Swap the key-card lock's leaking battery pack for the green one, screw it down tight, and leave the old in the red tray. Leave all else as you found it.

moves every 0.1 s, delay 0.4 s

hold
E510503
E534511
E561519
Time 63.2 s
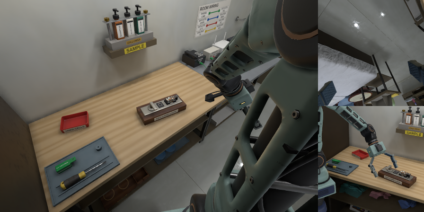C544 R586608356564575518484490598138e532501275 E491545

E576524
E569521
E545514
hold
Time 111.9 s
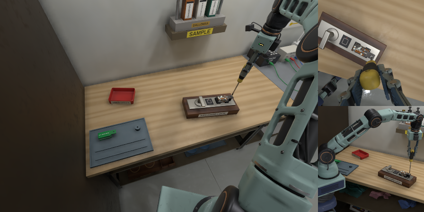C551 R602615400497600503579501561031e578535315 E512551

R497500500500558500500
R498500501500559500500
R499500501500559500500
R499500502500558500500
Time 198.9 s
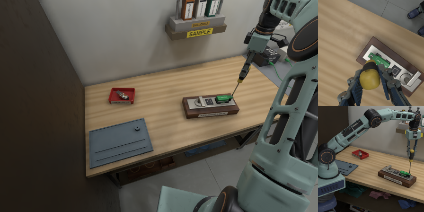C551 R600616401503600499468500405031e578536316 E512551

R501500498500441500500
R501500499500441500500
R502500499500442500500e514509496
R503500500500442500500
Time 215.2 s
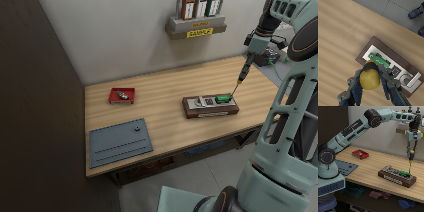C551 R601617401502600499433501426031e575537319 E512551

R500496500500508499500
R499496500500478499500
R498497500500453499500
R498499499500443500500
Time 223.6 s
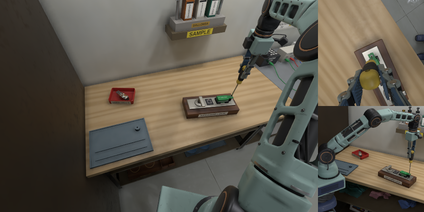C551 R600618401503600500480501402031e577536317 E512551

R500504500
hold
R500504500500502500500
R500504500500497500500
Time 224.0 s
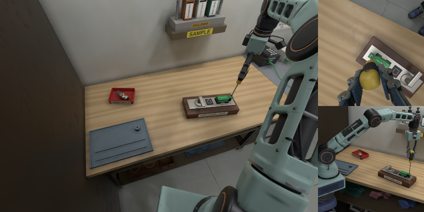C551 R600617402503600499446501416031e576537318 E512551

R500504500500491501500
R500500500500492501500
R499494499
R492484499500498500500
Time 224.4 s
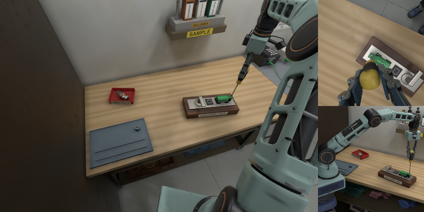C551 R600617402504600499447501415031e576537318 E512551

R483476499499498499500
R468477497498496498500
R455482496498494498500
R448488493498493497500
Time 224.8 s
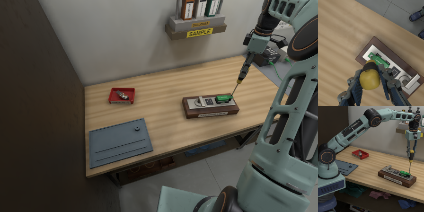C551 R598615401503600499454501411031e575535317 E512551

R443494491498492496500
R442498488498491496500e476483491
R442500486498490496500e478485491
R443500484498490496500e476485491
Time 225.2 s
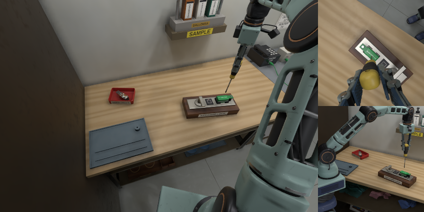C551 R581607399507600498461500408031e566527314 E512551

R442501482498490495500e475486491
R443501480498489495500e476488490
R445501478499489495500e476489490
R446501476499490495500e477490490
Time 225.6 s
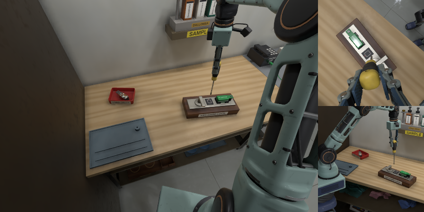C551 R559606394514599497473500404031e558522311 E512551

R446502474499490495500e477492491
R447502472499490495500e478493491
R448502470499490495500e478494491
R449501469500490495500e479495491
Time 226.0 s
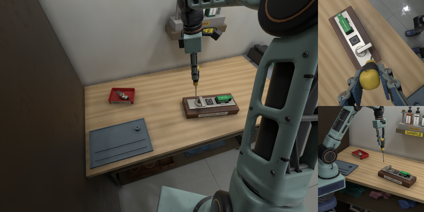C551 R532607383523597498491501400031e545515305 E512551

R449502467500490496500
R450504465499491496500
R452506465499492496500
R455513466500493496500
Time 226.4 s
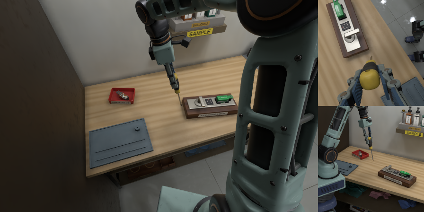C551 R512608372531595502504501400031e537513302 E512551

R457519465501493497500
R459525466500494498500
R461530467500495498500e475513510
R463534468500495498500e473516511
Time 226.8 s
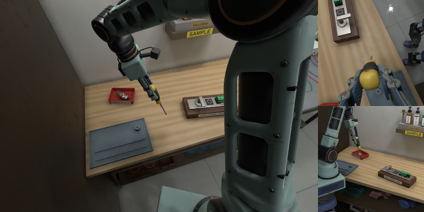C551 R488611354537592507519500402031e525512299 E512551

R467535470500496498500e471517509
R474534476500497499500e474517508
R483531484500498500500e481515508
R490528491500499501500e487513508
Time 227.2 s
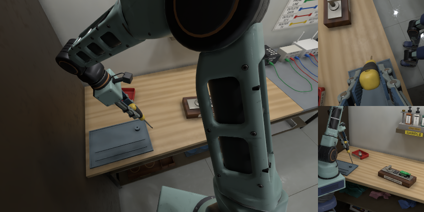C551 R472624340540591511527500404031e513517301 E512551

R494523496e492510507
R491518497499500503500
R486515496498500505500
R479517494498500508500
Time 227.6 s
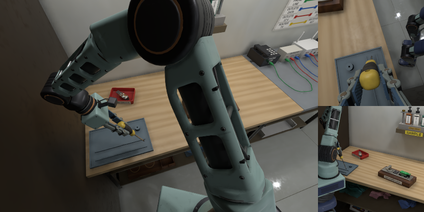C551 R463638332541590513531500405031e504524305 E512551

R476522492497500511500
R478523494496500511500
R479524494497500511500
R480527494497500511500
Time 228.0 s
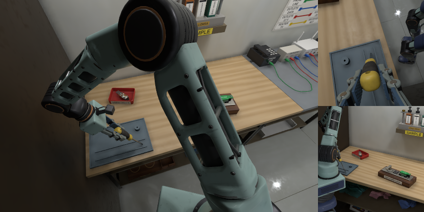C551 R457645330537592512531500405032e500528307 E512551

R483528494497500510500e500512512
R486528496497500510500e501513513
R489528497497500509500e498509507
R493525497498500508500e495506502
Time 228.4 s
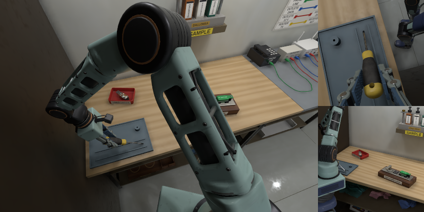C551 R448655327523597507530500405032e499532310 E512551

R495521498498500507500e495503499
R498517499499500505500e496502499
R499513500499500504500e497502500
R500508500499500503500
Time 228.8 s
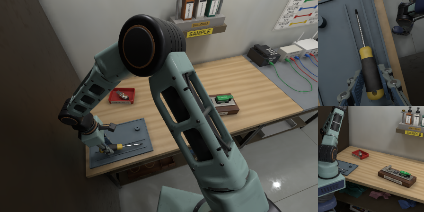C551 R443668325511599503531500405032e497537314 E512551

R500504500
R500502500
hold
hold
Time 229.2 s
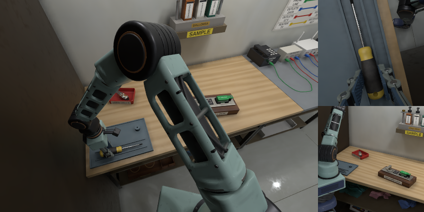C551 R443674325506600502531500405031e496538313 E512551

R500500500500500501515
hold
R500499500
R500499500
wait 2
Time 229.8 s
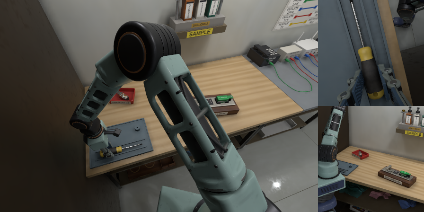C551 R442674325505600502531500405034e496538313 E512551

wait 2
R500496500
R500491500
R501483500
R502476499500500500509
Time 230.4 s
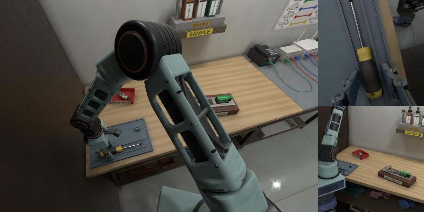C551 R442674325505600502531500405046e496538313 E512551

R504468497
R507462495500500500520
R510458492e523475486
R513459491499500499516
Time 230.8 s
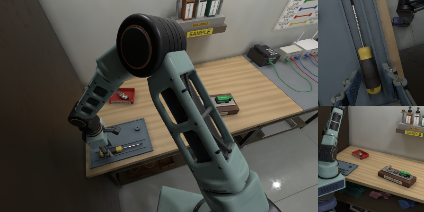C551 R443667325504600502531500405048e499533311 E512551

R512463492
R510469492499500499506
R507479495
R504487496
